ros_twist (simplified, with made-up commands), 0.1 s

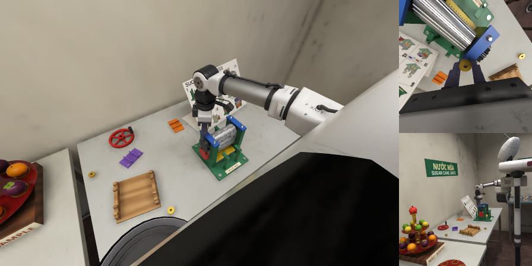R 576 -300 205, 1 0 -100, -80 60 0, 27. Base. Head -34 49. Camera 235 -44 665, 55 -37 -75, -56 -83 0

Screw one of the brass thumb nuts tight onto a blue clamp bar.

twist: {linear: {x: 0.000, y: 0.000, z: 0.000}, angular: {x: 0.00, y: 0.00, z: 0.00}}
gripper: {position: 0.037}
cmd_vel: {linear: {x: 0.000, y: 0.000}, angular: {z: 0.00}}
head: {pan: 0.00, tilt: 0.00}
